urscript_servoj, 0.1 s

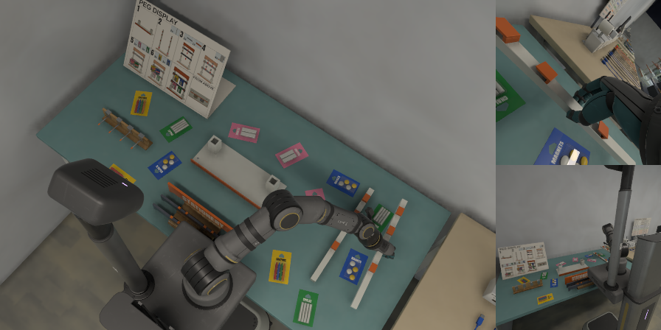R joints 15 60 -28 79 -9 18 67, 502 -370 841, 11 2 -99, 14 -99 -1, 15, tips 13 26 104, 20 54 105, 6 54 105. Torso joints 585. Base. Camera -167 -244 2453, 37 23 -90, 59 -81 4
servoj([0.2661, 1.0550, -0.4942, 1.3752, -0.1527, 0.3210, 1.1766])
rq_move(209)
set_thumb([0.013, 0.026, 0.104])
set_index([0.020, 0.054, 0.105])
set_middle([0.006, 0.054, 0.105])
set_torso([0.585])
set_base([0.000, 0.000, 0.0000])

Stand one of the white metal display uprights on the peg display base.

servoj([0.1848, 0.7836, -0.4327, 1.6837, -0.1695, 0.1395, 1.1081])
rq_move(254)
set_thumb([0.015, 0.045, 0.098])
set_index([0.019, 0.046, 0.102])
set_middle([0.005, 0.043, 0.101])
